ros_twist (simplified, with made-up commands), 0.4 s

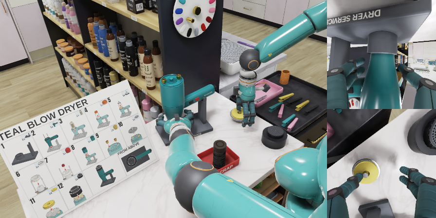R 349 -454 49, 1 0 -100, -53 85 -1, 82, tips 0 -50 145, 12 48 146, -12 48 147. L 571 -312 84, 50 -80 -34, 85 53 0, 74, tips 0 46 145, 12 -45 147, -12 -45 147. Base. Camera 197 410 735, 40 -69 -60, -89 -45 -8

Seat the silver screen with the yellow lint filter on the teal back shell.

right_twist: {linear: {x: 0.007, y: -0.013, z: -0.005}, angular: {x: 0.00, y: 0.00, z: 0.00}}
right_gripper: {position: 0.080}
right_thumb: {thumb_x: 0.000, thumb_y: 0.003, thumb_z: -0.001}
right_index: {index_x: 0.000, index_y: 0.000, index_z: 0.000}
right_middle: {middle_x: 0.000, middle_y: 0.000, middle_z: 0.000}
left_twist: {linear: {x: 0.000, y: 0.000, z: 0.000}, angular: {x: 0.00, y: 0.00, z: 0.00}}
left_gripper: {position: 0.075}
left_thumb: {thumb_x: 0.000, thumb_y: 0.000, thumb_z: 0.000}
left_index: {index_x: 0.000, index_y: 0.000, index_z: 0.000}
left_middle: {middle_x: 0.000, middle_y: 0.000, middle_z: 0.000}
cmd_vel: {linear: {x: 0.000, y: 0.000}, angular: {z: 0.000}}
